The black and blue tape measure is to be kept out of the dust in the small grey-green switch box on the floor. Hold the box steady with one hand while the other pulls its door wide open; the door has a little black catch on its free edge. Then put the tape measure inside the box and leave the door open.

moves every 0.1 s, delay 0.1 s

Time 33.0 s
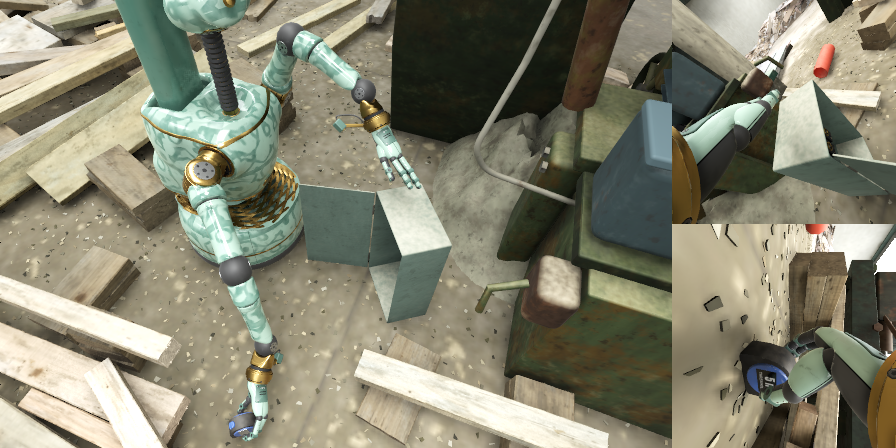C553 R442772304440570460545487411048t513509605i517570606m504570606e441697368 L530677422509599489439514578025t546413562i522379581m504371586e472623479

Rt500504500i500495500m500495500
Rt500504500i500495500m500495500
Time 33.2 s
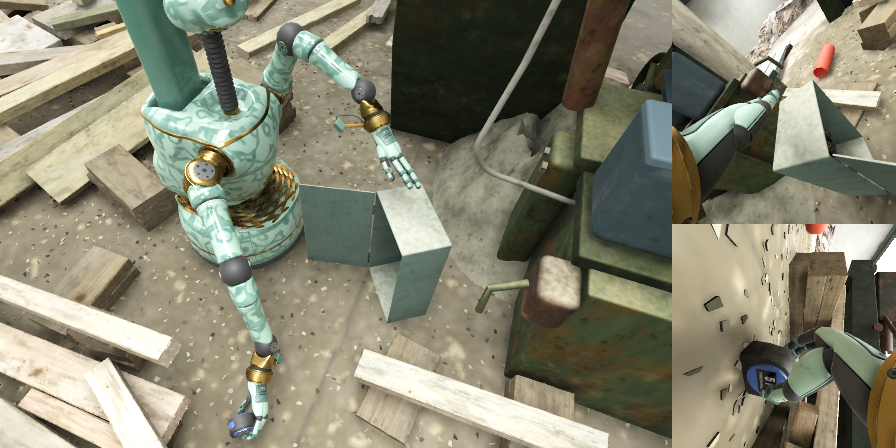C553 R442772304440570460545487411044t513511605i517568606m504567605e441697368 L530677422509599489439514578025t546413562i522379581m504371586e472623479

Rt500504500i500495500m500495500
Rt500504500i500494500m500494500
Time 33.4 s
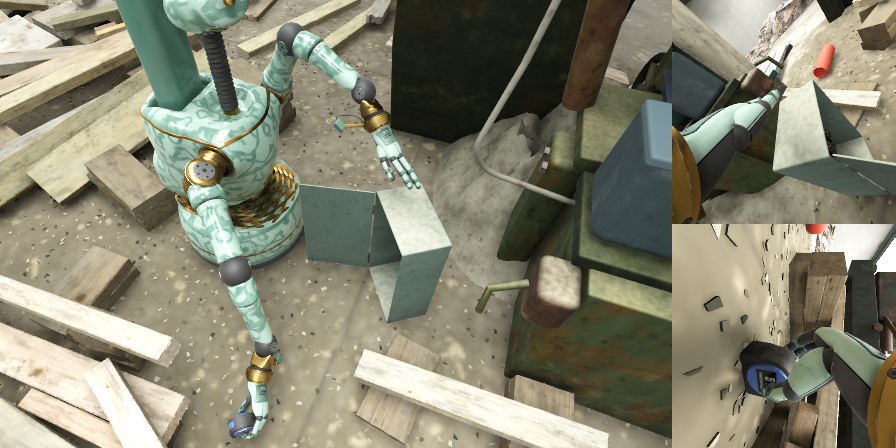C553 R442772304440570460545487411038t513514605i517565606m504564606e441697368 L530677422509599489439514578025t546413562i522379581m504371586e472623479

Rt500504500i500494500m500495500
Rt500504500i500494500m500495500
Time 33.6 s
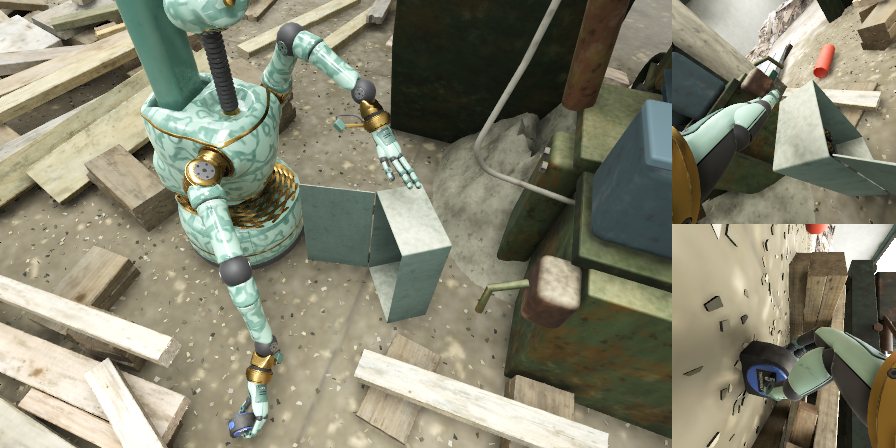C553 R442772304440570460545487411033t513516605i517562606m504561605e441697368 L530677422509599489439514578025t546413562i522379581m504371586e472623479

Rt500501500i500498500m500499500
Rt501515497i500490498m500495498
